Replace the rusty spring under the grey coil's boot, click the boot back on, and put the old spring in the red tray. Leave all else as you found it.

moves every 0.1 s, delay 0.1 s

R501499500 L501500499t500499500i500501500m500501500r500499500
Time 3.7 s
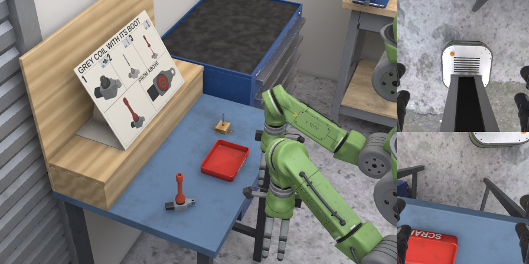C540 R554784545500600500477500403126t518426647i518574647m482574647r482426647e619739508 L547762464500600500523500597126t518574647i518426647m482426647r482574647e596726411

Rt500506500i500494500m500494500r500506500 L497501499499502502500t500494500i500506500m500506500r500494500
Rt500512500i500489500m500489500r500511500 L491502498497505505500t500488500i500512500m500512500r500488500
R500500499i500489500m500489500r500511500 L482504496494509509500t500488500i500512500m500512500r500488500
Rt500509499i500489499m500489499r500511499 L473506495492512513500t500491500i500511500m500511500r500489500
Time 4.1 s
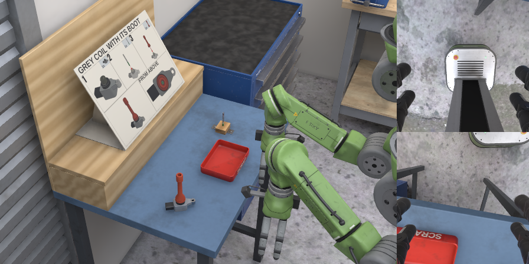C540 R554783545500600500477500403115t518435647i518565647m482565647r482434647e619738508 L544762463495600497528504596115t518565647i518435647m482435647r482565647e596727412

Rt500506500i500489500m500489500r500511500 L464507496489516517500t500494500i500511500m500511500r500489500
Rt500505500i500489500m500489500r500511500 L456506496486520521500t500495500i500511500m500511500r500489500
Rt500506500i500488500m500488500r500512500 L451502499484523523500t500495500i500511500m500511500r500489500
Rt500507500i500489500m500489500r500511500 L449497503484524525500t500494500i500511500m500511500r500489500
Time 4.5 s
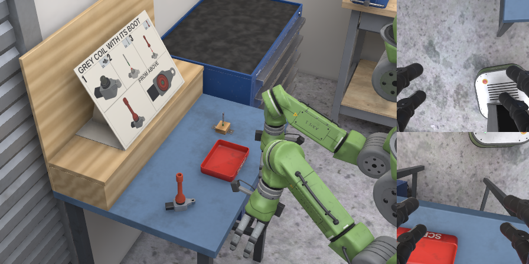C540 R553784545500600500477500403091t518444647i518551647m482551647r482449647e619739508 L524765462464592484549534580091t518556647i518449647m482449647r482551647e593732416

Rt500508500i500489500m500489500r500511500 L449492509484524526500t500492500i500511500m500511500r500489500
Rt500508500i500488500m500488500r500512500 L450488514484524526500t500492500i500511500m500511500r500489500
Rt500508500i500488500m500488500r500512500 L453483519483524526500t500491500i500505500m500505500r500495500
Rt500509500i500488500m500488500r500512500 L456480524483524526500t500491500i500505500m500505500r500495500
